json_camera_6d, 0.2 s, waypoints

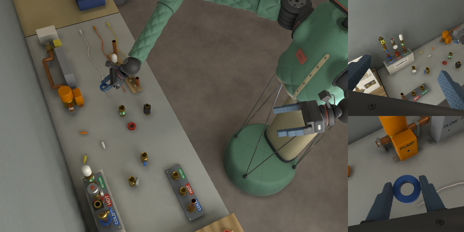R -365 -158 1699, -75 43 50, -15 -85 50, 43. L 330 16 1022, -95 15 29, 15 -58 80, 110. Base. Camera 1523, 6 -51 -86
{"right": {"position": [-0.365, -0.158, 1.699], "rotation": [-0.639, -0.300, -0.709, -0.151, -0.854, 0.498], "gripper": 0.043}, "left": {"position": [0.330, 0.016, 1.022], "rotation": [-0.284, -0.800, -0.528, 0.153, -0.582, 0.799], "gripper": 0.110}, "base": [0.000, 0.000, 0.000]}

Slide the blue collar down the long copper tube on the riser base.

{"right": {"position": [-0.330, -0.119, 1.672], "rotation": [-0.631, -0.263, -0.730, -0.212, -0.847, 0.488], "gripper": 0.033}, "left": {"position": [0.330, 0.016, 1.022], "rotation": [-0.284, -0.800, -0.528, 0.153, -0.581, 0.799], "gripper": 0.110}, "base": [0.000, 0.000, 0.000]}
